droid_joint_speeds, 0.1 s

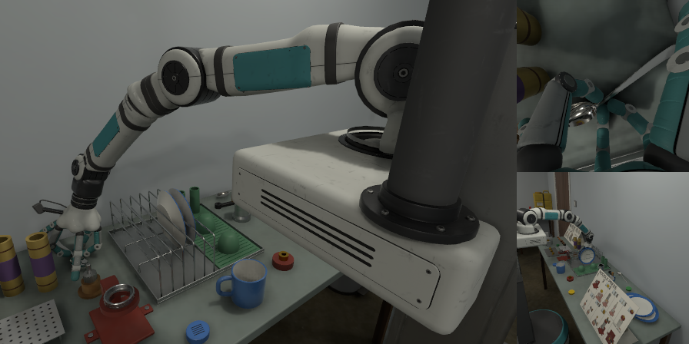R joints -24 90 44 24 39 88, 686 351 11, 4 30 -95, 15 -95 -29, 11, tips 0 -13 133, 112 -37 129, 9 11 132, -8 11 133, -113 -37 129. Torso joints 873. Base. Camera -138 441 552, 69 -62 -37, -65 -76 6

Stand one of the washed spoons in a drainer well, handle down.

[0.00, 0.00, 0.00, 0.00, 0.00, 0.00, 0.98, 0.000, 0.014, 0.000, 0.000, 0.000, 0.000, -0.008, -0.010, 0.001, 0.007, -0.010, 0.000, 0.000, 0.000, 0.000, 0.000, 0.000, 0.000, 0.00]
